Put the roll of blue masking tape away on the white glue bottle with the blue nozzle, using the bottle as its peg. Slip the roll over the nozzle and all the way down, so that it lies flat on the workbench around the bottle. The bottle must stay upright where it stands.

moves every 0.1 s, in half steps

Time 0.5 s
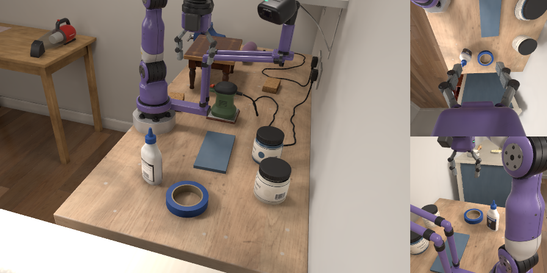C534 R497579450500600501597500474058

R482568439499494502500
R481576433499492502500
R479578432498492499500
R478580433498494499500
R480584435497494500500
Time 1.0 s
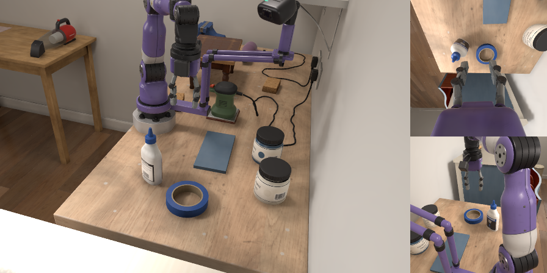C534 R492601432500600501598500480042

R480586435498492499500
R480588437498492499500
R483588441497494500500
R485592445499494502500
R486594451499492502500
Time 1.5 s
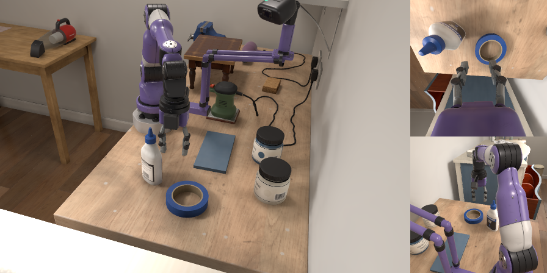C534 R487626416500600501599500487042

R489590460497494500500
R492578473498496499500
R496562485498496499500
R499544492497496500500
R501526496
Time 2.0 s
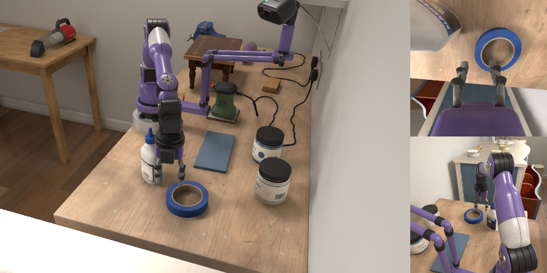C534 R485643411500600500600500491042

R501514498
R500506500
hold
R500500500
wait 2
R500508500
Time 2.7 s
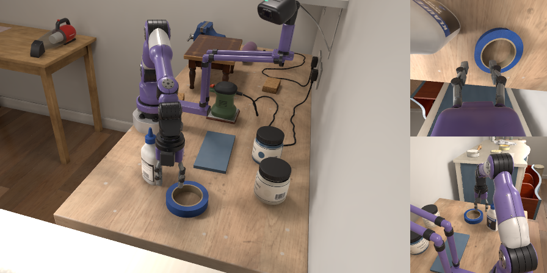C534 R485644411500600500600500491042

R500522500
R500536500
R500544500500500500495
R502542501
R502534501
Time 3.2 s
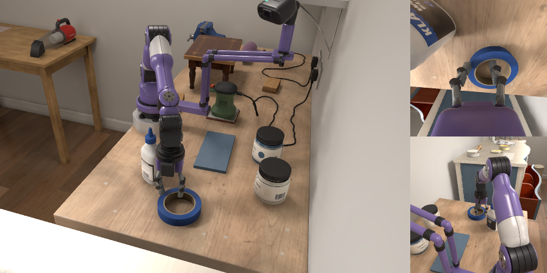C534 R485653410499600499600501491040

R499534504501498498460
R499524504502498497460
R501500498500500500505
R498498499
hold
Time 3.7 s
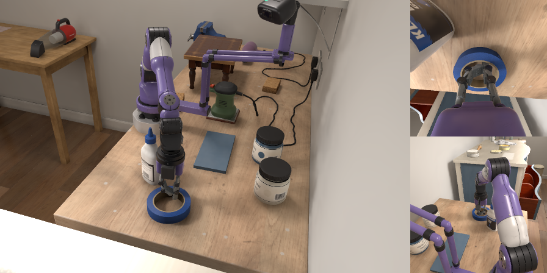C534 R485654410499600499600501491017

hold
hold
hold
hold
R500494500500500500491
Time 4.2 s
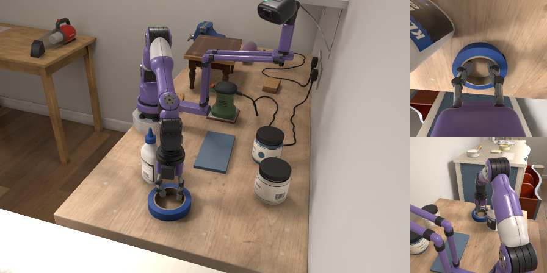C534 R486654410499600499600501491036

R500488500
R502474501500498500500
R506460499500494500500
R515458496500488500500
R526466494501482498513
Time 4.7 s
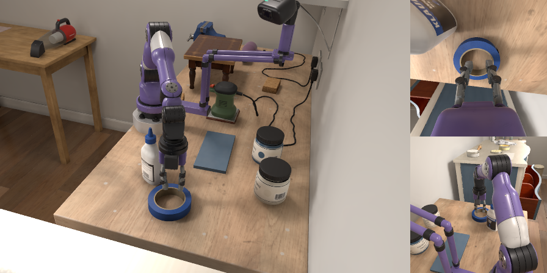C534 R488645410500600499600500498029

R539480493501478498500
R545492492503478500500
R536502491500482500500
R523506494500488500500
R514504498
